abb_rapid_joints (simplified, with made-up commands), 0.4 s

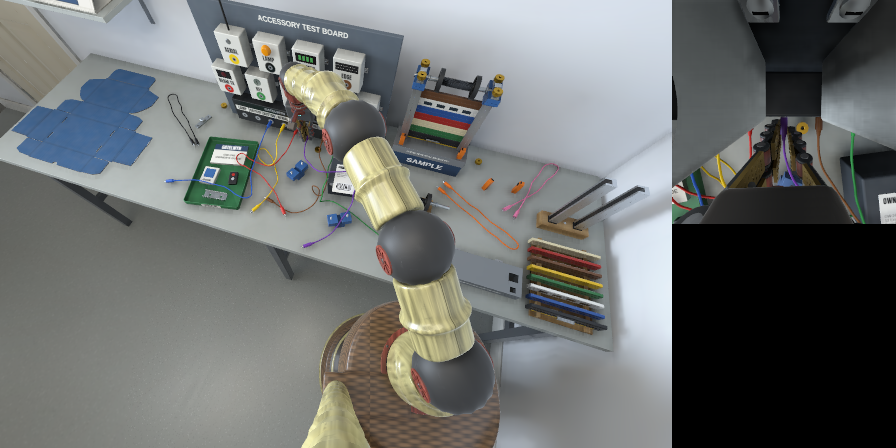R joints -26 56 19 44 -7 54 42, 792 343 78, 16 -4 -99, -21 -98 0, 10. Torso joints 190. Base. Camera 40 200 909, 43 2 -90, 5 -100 0
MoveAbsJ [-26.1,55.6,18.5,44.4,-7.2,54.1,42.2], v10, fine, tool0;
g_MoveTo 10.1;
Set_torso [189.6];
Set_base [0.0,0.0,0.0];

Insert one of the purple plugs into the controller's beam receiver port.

MoveAbsJ [-25.9,55.8,18.4,44.0,-7.4,53.7,42.1], v10, fine, tool0;
g_MoveTo 0.0;
Set_base [0.1,-0.2,0.0];
